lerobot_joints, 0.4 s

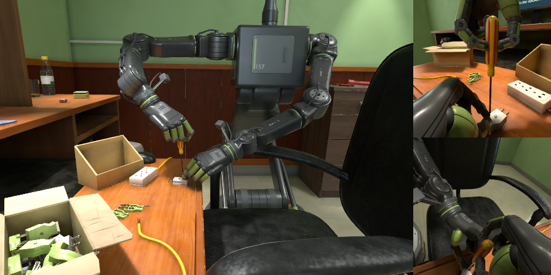R joints 81 77 -104 90 135 -52 -52, 404 -347 137, -26 25 -93, 68 74 1, 4, tips 17 31 108, 24 56 109, 7 45 63, -10 43 56, -22 41 51. L joints 47 -16 -96 48 -14 -6 112, 404 -331 27, -14 -67 -73, -80 51 -31, 0, tips 18 -38 120, 19 -49 124, 6 -45 63, -10 -43 56, -22 -42 51. Torso joints 270. Camera 1155 -299 342, -97 4 -24, 4 100 1
{"right_j1.pos": 80.9, "right_j2.pos": 77.2, "right_j3.pos": -104.3, "right_j4.pos": 90.2, "right_j5.pos": 134.5, "right_j6.pos": -52.3, "right_j7.pos": -51.7, "right_grip.pos": 5, "right_thumb_x.pos": 16.9, "right_thumb_y.pos": 31.0, "right_thumb_z.pos": 107.8, "right_index_x.pos": 23.9, "right_index_y.pos": 55.7, "right_index_z.pos": 108.6, "right_middle_x.pos": 6.8, "right_middle_y.pos": 45.1, "right_middle_z.pos": 62.9, "right_ring_x.pos": -10.4, "right_ring_y.pos": 43.2, "right_ring_z.pos": 56.0, "right_little_x.pos": -21.7, "right_little_y.pos": 41.3, "right_little_z.pos": 50.7, "left_j1.pos": 47.3, "left_j2.pos": -15.7, "left_j3.pos": -95.5, "left_j4.pos": 47.6, "left_j5.pos": -14.2, "left_j6.pos": -6.1, "left_j7.pos": 111.6, "left_grip.pos": 0, "left_thumb_x.pos": 18.1, "left_thumb_y.pos": -37.6, "left_thumb_z.pos": 119.8, "left_index_x.pos": 18.7, "left_index_y.pos": -48.9, "left_index_z.pos": 123.7, "left_middle_x.pos": 6.4, "left_middle_y.pos": -44.7, "left_middle_z.pos": 62.7, "left_ring_x.pos": -10.1, "left_ring_y.pos": -42.6, "left_ring_z.pos": 55.8, "left_little_x.pos": -21.9, "left_little_y.pos": -41.6, "left_little_z.pos": 50.8, "t1.pos": 269.7}

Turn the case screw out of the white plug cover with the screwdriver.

{"right_j1.pos": 80.9, "right_j2.pos": 88.1, "right_j3.pos": -106.7, "right_j4.pos": 107.5, "right_j5.pos": 108.9, "right_j6.pos": -27.5, "right_j7.pos": -7.4, "right_grip.pos": 0, "right_thumb_x.pos": 16.9, "right_thumb_y.pos": 36.0, "right_thumb_z.pos": 103.7, "right_index_x.pos": 21.1, "right_index_y.pos": 45.5, "right_index_z.pos": 101.4, "right_middle_x.pos": 6.8, "right_middle_y.pos": 45.1, "right_middle_z.pos": 62.8, "right_ring_x.pos": -10.8, "right_ring_y.pos": 42.6, "right_ring_z.pos": 56.4, "right_little_x.pos": -21.2, "right_little_y.pos": 41.3, "right_little_z.pos": 50.7, "left_j1.pos": 47.1, "left_j2.pos": -15.6, "left_j3.pos": -95.4, "left_j4.pos": 47.4, "left_j5.pos": -14.4, "left_j6.pos": -6.1, "left_j7.pos": 111.5, "left_grip.pos": 0, "left_thumb_x.pos": 15.8, "left_thumb_y.pos": -36.1, "left_thumb_z.pos": 120.6, "left_index_x.pos": 18.5, "left_index_y.pos": -46.3, "left_index_z.pos": 122.3, "left_middle_x.pos": 6.3, "left_middle_y.pos": -44.1, "left_middle_z.pos": 63.5, "left_ring_x.pos": -10.6, "left_ring_y.pos": -42.4, "left_ring_z.pos": 56.0, "left_little_x.pos": -21.4, "left_little_y.pos": -41.5, "left_little_z.pos": 50.8, "t1.pos": 269.8}
